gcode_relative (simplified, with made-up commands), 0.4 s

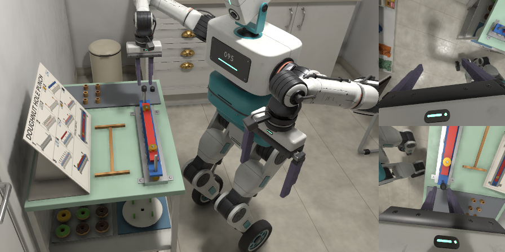R 334 -267 151, 1 1 -100, 91 -42 1, 34. L 430 450 300, 0 0 -100, 0 -100 0, 128. Base. Camera 998 816 972, -50 -59 -64, -79 61 6

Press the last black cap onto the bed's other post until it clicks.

T1 G91 G1 X-43.9 Y-45.1 Z-25.7 A4.2 B-1.7 C6.7 S33.6
